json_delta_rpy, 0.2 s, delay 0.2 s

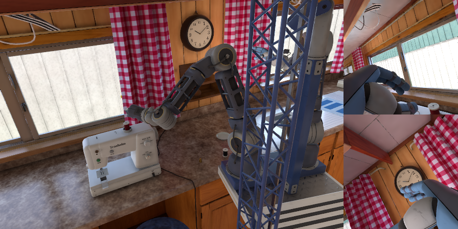R 618 -94 585, 9 99 9, 91 -11 41, 81, tips 13 -10 103, 18 89 104, 3 90 105, -11 90 102. L 378 590 425, 79 20 -59, -20 -81 -54, 22, tips 13 -20 105, 20 -53 105, 5 -56 105, -9 -34 56. Camera -547 540 833, 90 -12 -42, -17 -98 -8

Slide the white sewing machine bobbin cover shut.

{"right": {"position": {"x": 0.0, "y": 0.1, "z": 0.0}}, "left": {"position": {"x": -10.4, "y": 25.9, "z": -39.7}, "rotation": {"roll": 1.6, "pitch": 6.4, "yaw": -2.2}, "grip": 0.08, "thumb": {"thumb_x": 0.0, "thumb_y": -3.0, "thumb_z": 0.0}, "index": {"index_x": 0.0, "index_y": 4.0, "index_z": 0.1}, "middle": {"middle_x": 0.0, "middle_y": 3.1, "middle_z": 0.1}}}
